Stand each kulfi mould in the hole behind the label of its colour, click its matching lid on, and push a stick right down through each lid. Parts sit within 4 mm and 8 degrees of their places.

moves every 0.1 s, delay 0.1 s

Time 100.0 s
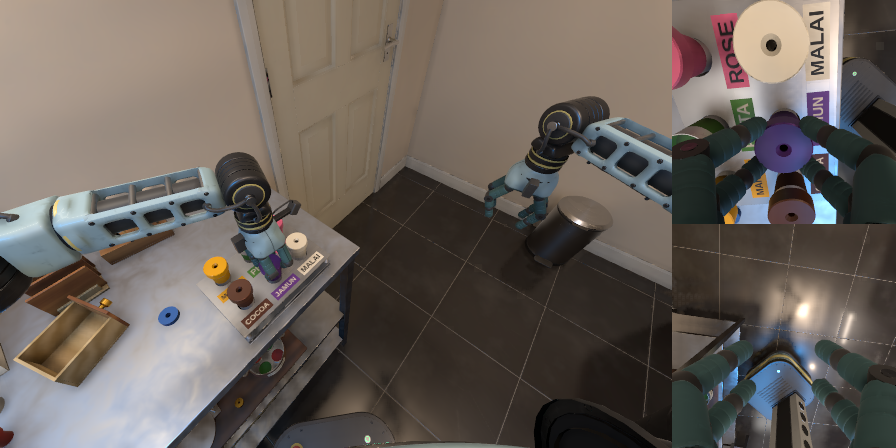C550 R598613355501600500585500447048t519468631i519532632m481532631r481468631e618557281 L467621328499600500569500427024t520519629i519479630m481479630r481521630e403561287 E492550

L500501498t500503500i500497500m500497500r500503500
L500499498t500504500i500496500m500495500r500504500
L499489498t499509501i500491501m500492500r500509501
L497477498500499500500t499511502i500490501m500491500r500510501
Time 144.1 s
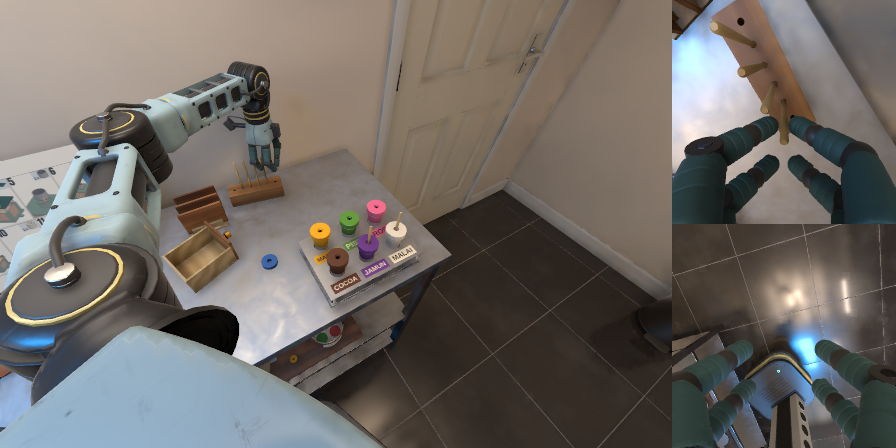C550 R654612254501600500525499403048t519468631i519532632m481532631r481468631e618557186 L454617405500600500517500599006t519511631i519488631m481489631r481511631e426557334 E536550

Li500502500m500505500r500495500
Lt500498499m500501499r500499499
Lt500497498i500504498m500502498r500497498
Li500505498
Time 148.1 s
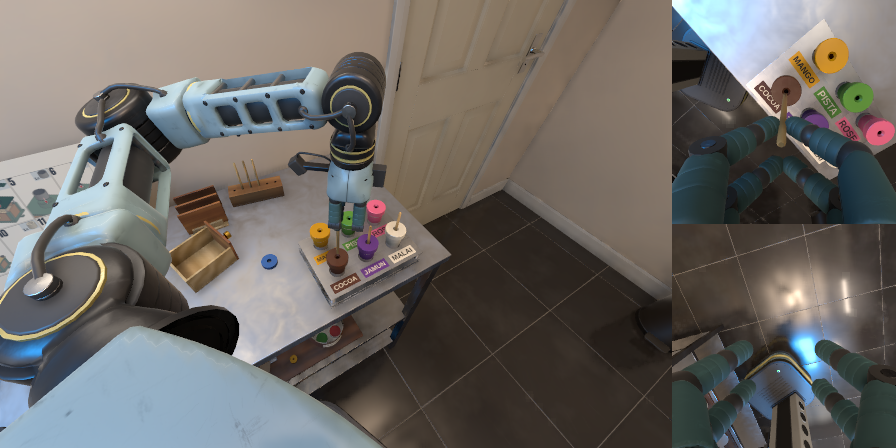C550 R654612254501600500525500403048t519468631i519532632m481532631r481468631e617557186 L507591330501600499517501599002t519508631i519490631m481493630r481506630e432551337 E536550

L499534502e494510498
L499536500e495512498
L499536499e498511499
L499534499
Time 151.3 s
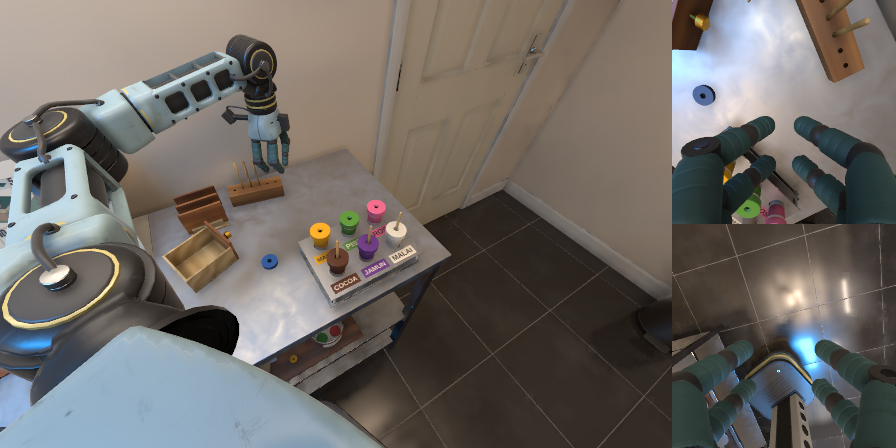C550 R654612254501600500525500403048t519468631i519532632m481532631r481468631e618557186 L463600385502600498517502598014t519515631i519485631m481485631r481515631e414554327 E536550

L460502548
L467507540502500502500
L476514528
L487516515
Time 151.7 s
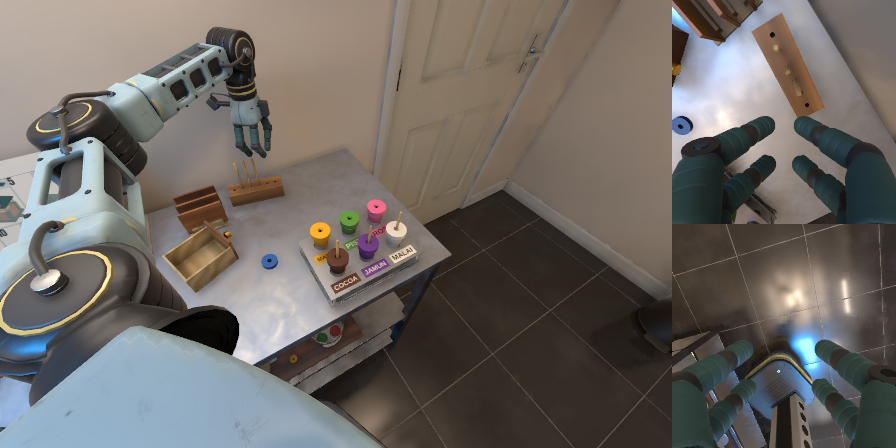C550 R654612254501600500525499403048t519468631i519532632m481532631r481468631e618557186 L451601401501600498517502598014t519515631i519485631m481485631r481515631e420553330 E536550

L494511506
hold
hold
L500500499
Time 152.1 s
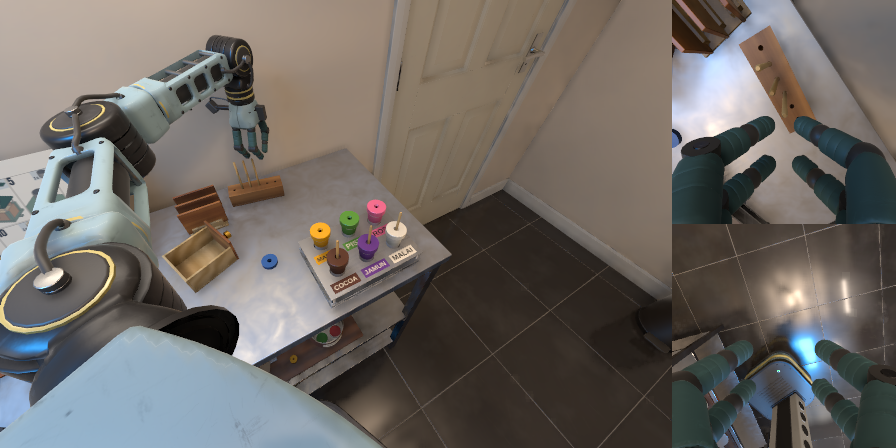C550 R654612254501600500525499403048t519468631i519532632m481532631r481468631e618557186 L449605403500600499517501598014t519515631i519485631m481485631r481515631e422554332 E536550

hold
hold
hold
L500510499501500500500
L500521499
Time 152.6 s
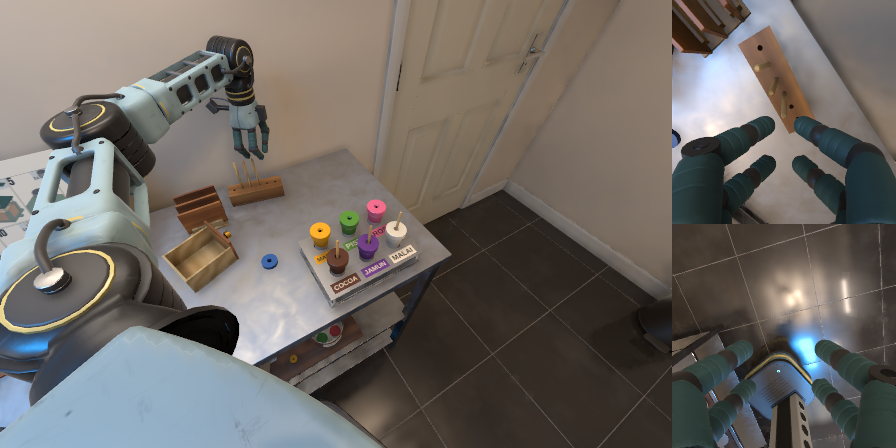C550 R654612254501600500525499403048t519468631i519532632m481532631r481468631e618557186 L449605404500600500517500598014t519515631i519485631m481485631r481515631e422554332 E536550

L500529499
L500529499
L500522499
L500513499t500494500i500505500m500504501r500496501
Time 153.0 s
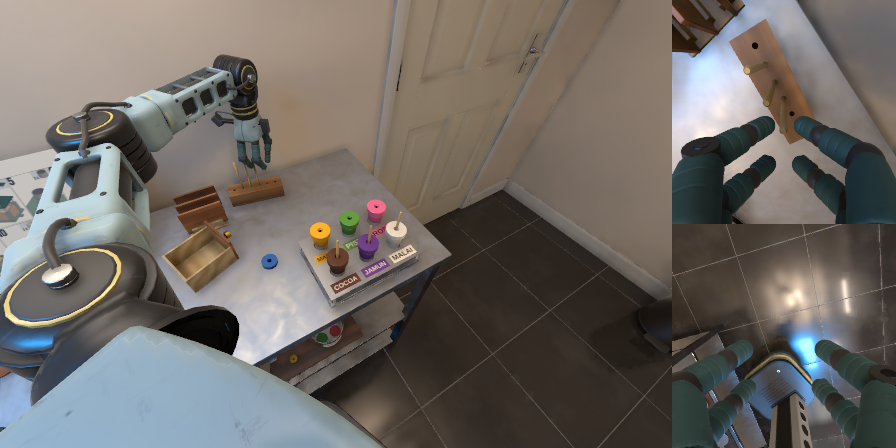C550 R654612254501600500525499403048t519468631i519532632m481532631r481468631e618557186 L449615404500600500517500599014t519515631i519485631m481485631r481515631e422556332 E536550

L499506498
Lt500494500i500505500m500504500r500495500
Lt500494500i500505500m500506500r500494500
L500500499t500494500i500506500m500506500r500494500
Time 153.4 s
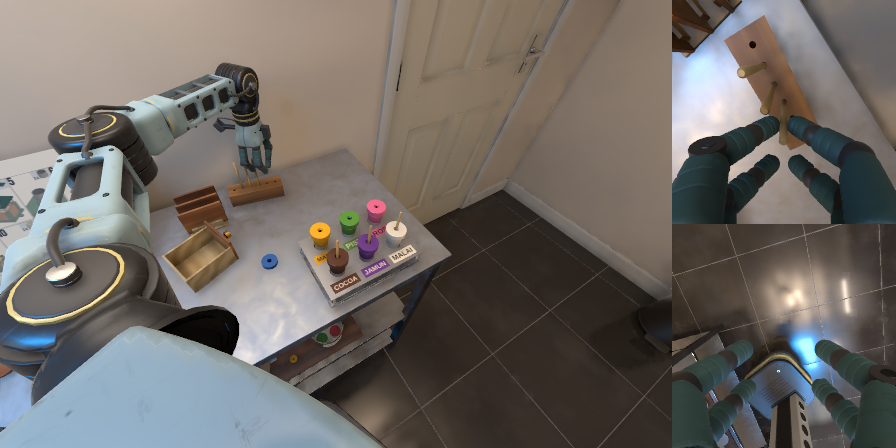C550 R654612254501600500525499403048t519468631i519532632m481532631r481468631e618557186 L449617404500600500517500599004t519510632i519489631m481489631r481511631e422557332 E536550

Lt500500499i500501500r500494500
Lt500497498i500505497m500502498r500497498
Li500506497m500502498
Lt500495499m500503498r500497498
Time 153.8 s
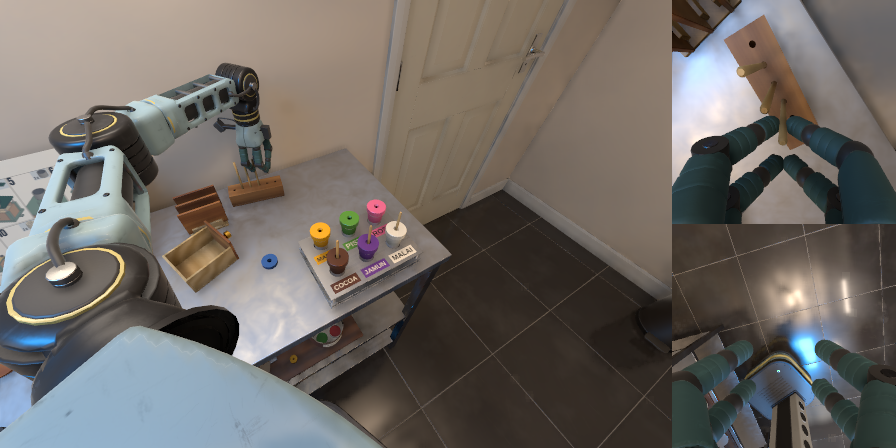C550 R654612254501600500525499403048t519468631i519532632m481532631r481468631e618557186 L449617404500600500517500599003t519509631i519490632m481493631r481507631e422557332 E536550

L499490499t500493498i500508497m500506498r500495498
L499474499i500509497m500506498r500494498
L504459497
L512453493
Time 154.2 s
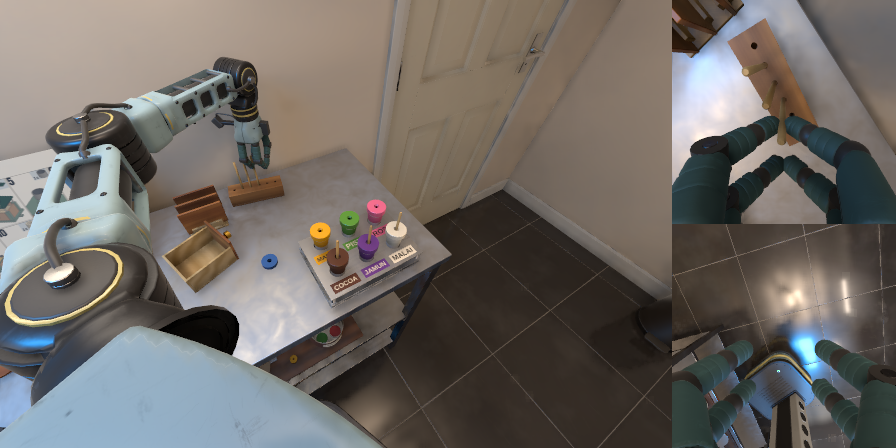C550 R654612254501600500525499403048t519468631i519532632m481532631r481468631e618557186 L449613404500600500517500599002t519507631i519489632m481494631r481506631e421556331 E536550

L526457487i500510496
L542465480
L554474475
L561481472
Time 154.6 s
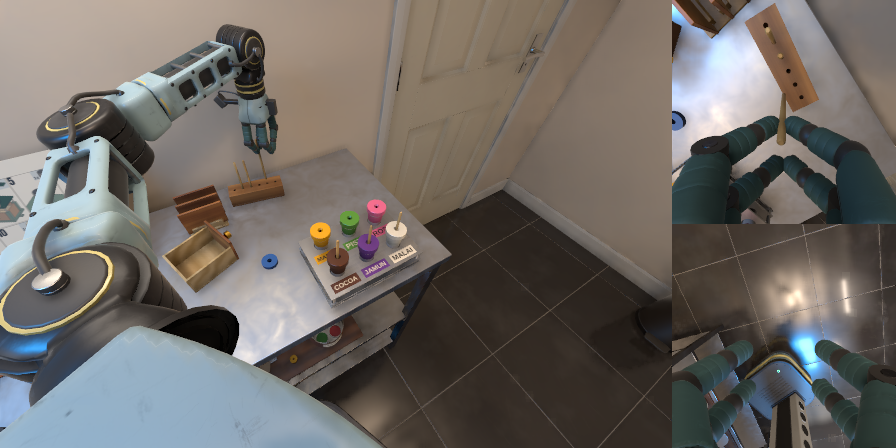C550 R654612254501600500525499403048t519468631i519532632m481532631r481468631e618557186 L458599399500600501517499599002t519507632i519490632m481494631r481506631e422553332 E536550

L563485471e518495509
L564487470e523494510
L564488470
L564489470
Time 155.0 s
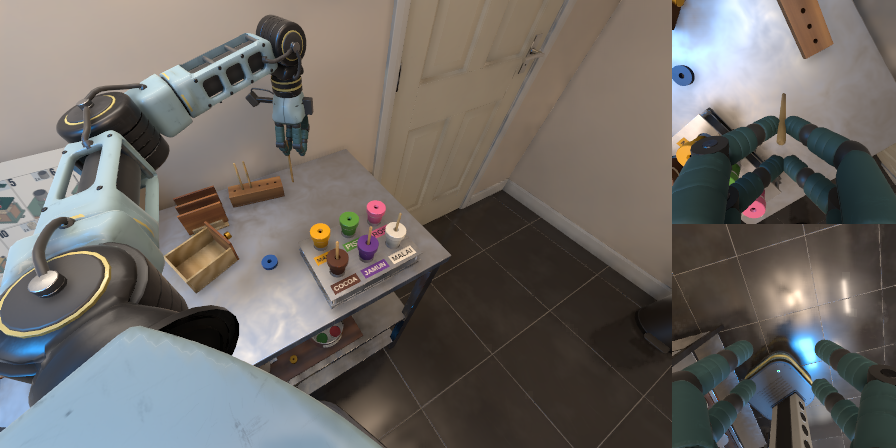C550 R654613254501600500525499403048t519468631i519532632m481532631r481468631e618557186 L480594390499600501517499599002t519507632i519490632m481494631r481506631e426552334 E536550

L564488471
L564488471
L563488471
L563488470
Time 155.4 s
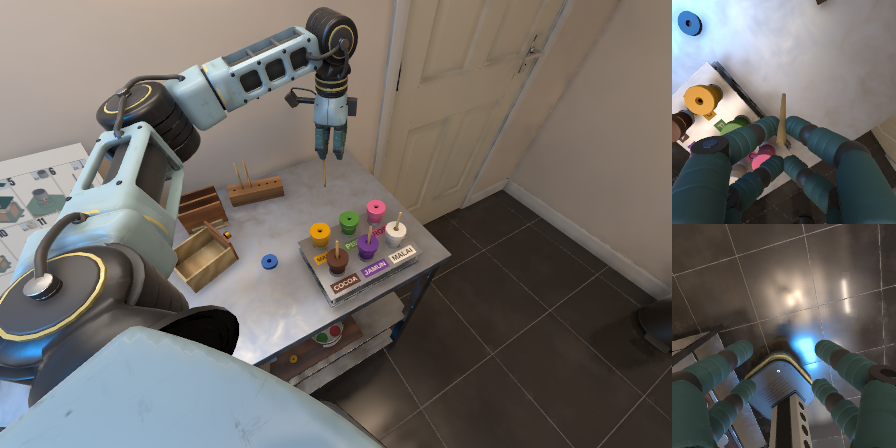C550 R654612254501600500525499403048t519468631i519532632m481532631r481468631e618557186 L502590380499600501517500599002t519507632i519490632m481494631r481506631e437551338 E536550

L562489471
L560491472
L550497476
L535507482
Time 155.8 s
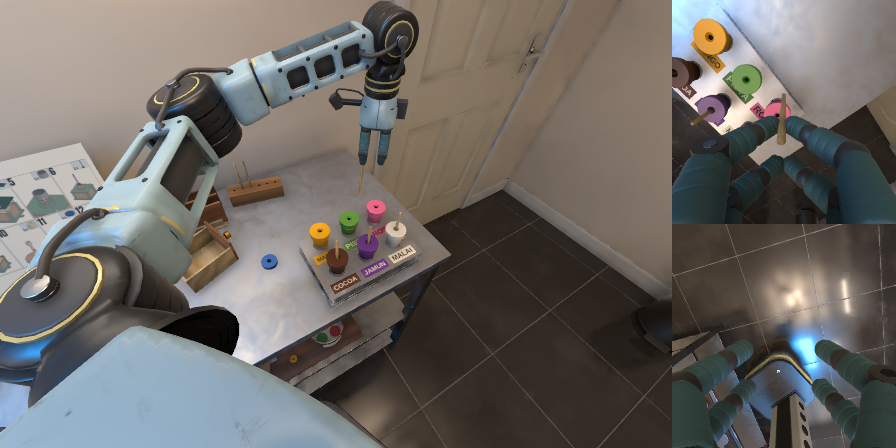C550 R654612254501600500525499403048t519468631i519532632m481532631r481468631e617557186 L523586370499600500517500599002t519507632i519490632m481494631r481506631e452549341 E536550

L520512490
hold
hold
hold
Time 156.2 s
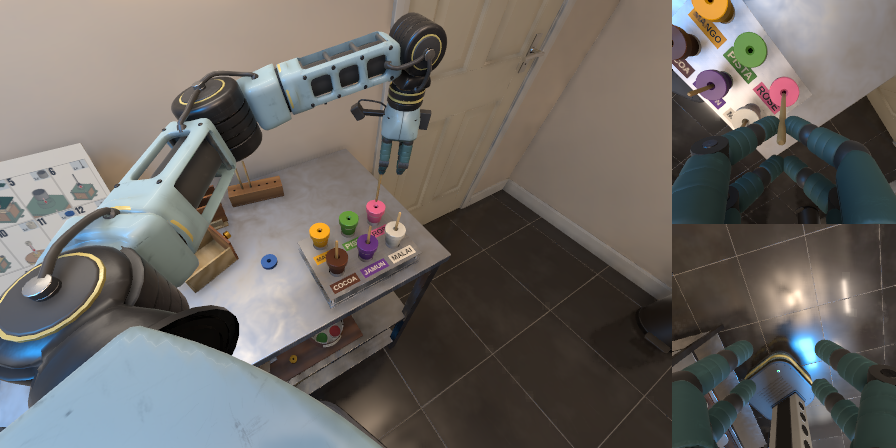C550 R654612254501600500525500403048t519468631i519532632m481532631r481468631e617557186 L530590367500600500517500599002t519507632i519490632m481494631r481506631e460550341 E536550

L498500499
hold
L499501499500500499500
L499508500499500498500
L500518501498500497500
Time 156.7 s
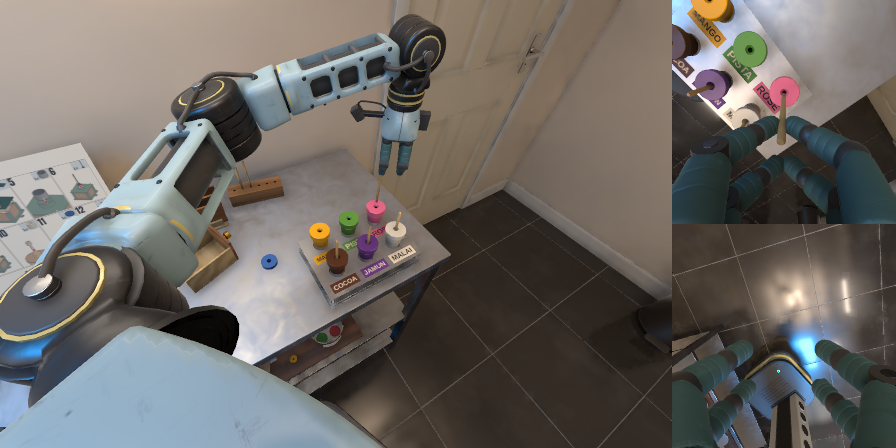C550 R654612254501600500525500403048t519468631i519532632m481532631r481468631e617557186 L530590367500600500517500599002t519507632i519490632m481494631r481506631e460550341 E536550

L499527501498500497500
L499533501
L499535500
L499536500
